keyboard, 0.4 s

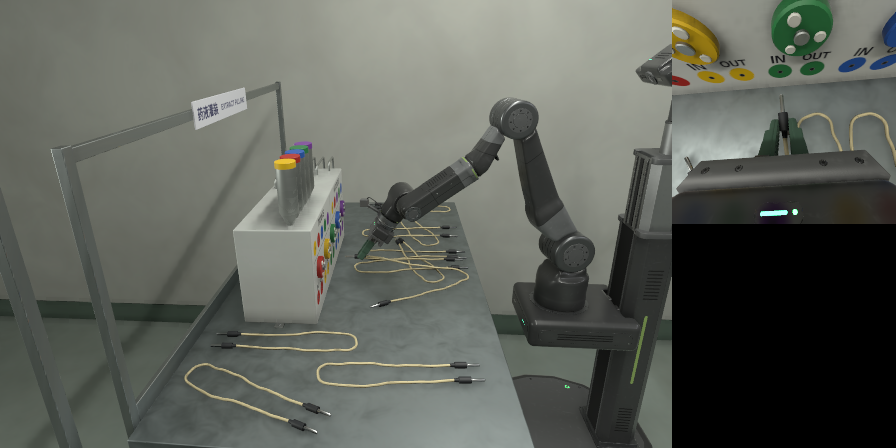R 54 607 1323, -56 83 7, 13 0 99, 13. Base. Camera 686, -2 36 93, 100 5 0

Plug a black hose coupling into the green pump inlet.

> a22 f13 w4 x13
